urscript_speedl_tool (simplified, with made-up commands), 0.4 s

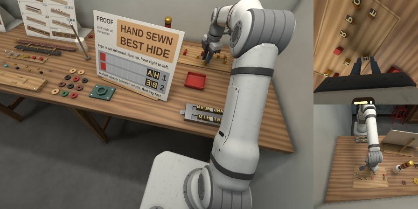R 281 500 651, 0 100 0, 32 0 -95, 26. Base. Camera 541, 0 83 56, 100 0 0

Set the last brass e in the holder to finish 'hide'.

speedl(in_tool([0.000, 0.000, 0.028, 0.00, 0.00, 0.00]), a=5)
rq_move(194)
set_base([0.000, 0.000, 0.000])
